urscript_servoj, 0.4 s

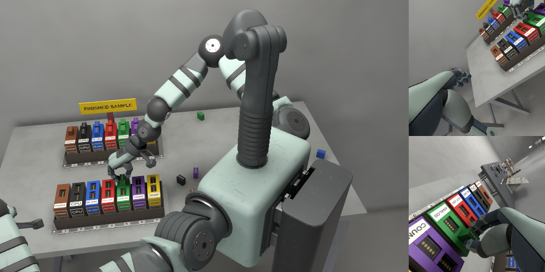R joints 120 13 53 110 30 12 -42, 478 26 960, 4 -2 -100, 70 71 1, 9, tips 13 27 104, 20 49 105, 6 49 104, -8 36 48. L joints 156 80 42 106 66 -17 -89, 453 379 1074, 1 0 -100, -87 50 -1, 81, tips 13 27 93, 18 -105 93, 4 -106 95, -11 -106 91. Torso joints 754. Base. Camera -253 590 1873, 45 -62 -64, -81 -59 0
servoj([2.0932, 0.2326, 0.9195, 1.9222, 0.5171, 0.2161, -0.7303]) # right
rq_move(226) # right
set_thumb([0.013, 0.027, 0.104]) # right
set_index([0.020, 0.049, 0.105]) # right
set_middle([0.006, 0.049, 0.104]) # right
set_ring([-0.008, 0.036, 0.048]) # right
servoj([2.7222, 1.3902, 0.7367, 1.8485, 1.1503, -0.2981, -1.5592]) # left
rq_move(0) # left
set_thumb([0.013, 0.027, 0.093]) # left
set_index([0.018, -0.105, 0.093]) # left
set_middle([0.004, -0.106, 0.095]) # left
set_ring([-0.011, -0.106, 0.091]) # left
set_torso([0.754])
set_base([0.000, 0.000, 0.0000])

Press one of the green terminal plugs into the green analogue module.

servoj([2.0305, 0.2232, 0.9137, 1.8967, 0.5079, 0.2489, -0.7611]) # right
rq_move(255) # right
set_thumb([0.021, 0.072, 0.073]) # right
set_index([0.015, 0.027, 0.093]) # right
set_middle([0.003, 0.026, 0.090]) # right
set_ring([-0.008, 0.036, 0.047]) # right
servoj([2.7112, 1.3796, 0.7329, 1.8353, 1.1374, -0.3039, -1.5619]) # left
set_thumb([0.013, 0.027, 0.092]) # left
set_index([0.018, -0.106, 0.093]) # left
